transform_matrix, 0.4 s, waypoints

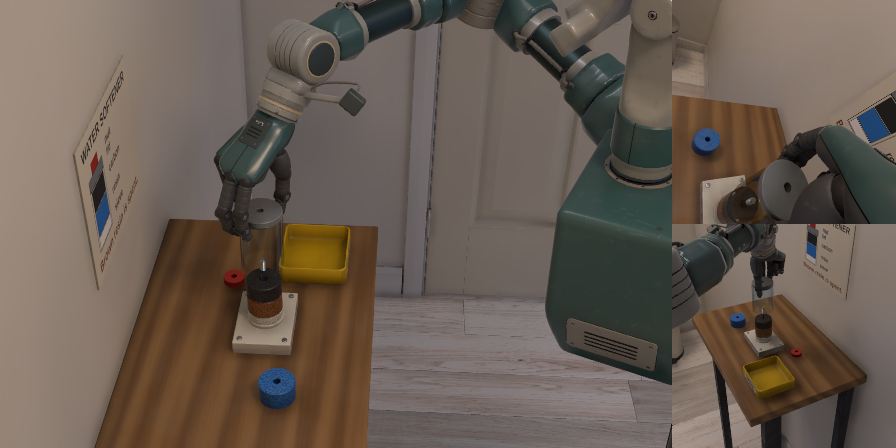R 519 100 191, -1 0 -100, 25 97 0, 51, tips 15 13 124, 24 79 125, 6 79 125, -10 40 58, -21 40 53. Base. Camera -75 1007 985, 38 -71 -60, -88 -47 0
matrix: -0.969 0.247 -0.007 0.519 0.247 0.969 -0.003 0.100 0.006 -0.005 -1.000 0.191; gripper: 0.051; thumb: 0.015 0.013 0.124; index: 0.024 0.079 0.125; middle: 0.006 0.079 0.125; ring: -0.010 0.040 0.058; little: -0.021 0.040 0.053
base: 0.000 0.000 0.000

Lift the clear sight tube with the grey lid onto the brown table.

matrix: -0.972 0.234 -0.008 0.550 0.234 0.972 -0.002 0.116 0.007 -0.003 -1.000 0.207; gripper: 0.037; thumb: 0.016 0.031 0.122; index: 0.023 0.070 0.124; middle: 0.006 0.070 0.123; ring: -0.010 0.042 0.056; little: -0.021 0.041 0.052
base: 0.000 0.000 0.001
